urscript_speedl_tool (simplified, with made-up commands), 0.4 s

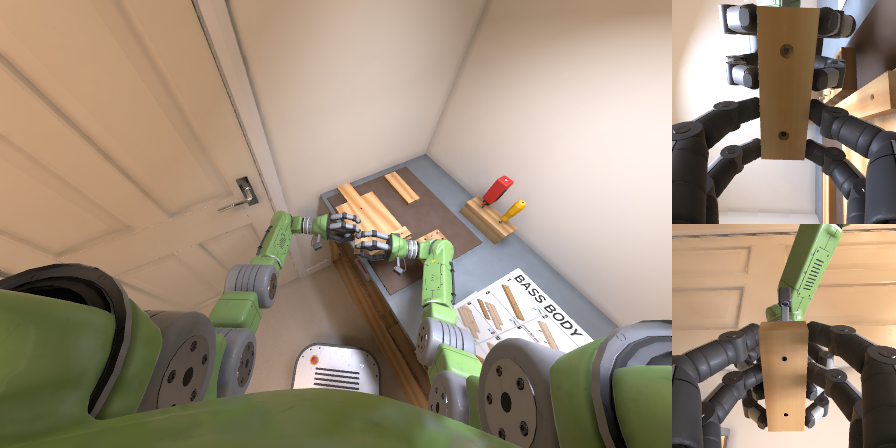R 75 648 345, -100 1 10, 0 -100 0, 29, tips 18 -22 145, 18 23 146, -18 23 146, -18 -22 146. L 69 648 405, 99 -1 -10, 1 100 -1, 28, tips 18 22 146, 18 -22 146, -18 -22 146, -18 22 146. Base. Camera 800, 0 83 55, 100 0 0

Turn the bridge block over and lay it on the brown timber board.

right: speedl(in_tool([0.000, 0.000, 0.000, 0.00, 0.00, 0.00]), a=5)
right: rq_move(166)
right: set_thumb([0.000, -0.045, 0.009])
right: set_index([0.000, 0.057, 0.010])
right: set_middle([0.000, 0.060, 0.011])
right: set_ring([0.000, -0.058, 0.011])
left: speedl(in_tool([0.000, 0.000, 0.000, 0.00, 0.00, 0.00]), a=5)
left: rq_move(229)
left: set_thumb([0.000, 0.000, 0.000])
left: set_index([0.000, 0.000, 0.000])
left: set_middle([0.000, 0.000, 0.000])
left: set_ring([0.000, 0.000, 0.000])
set_base([0.000, 0.000, 0.000])
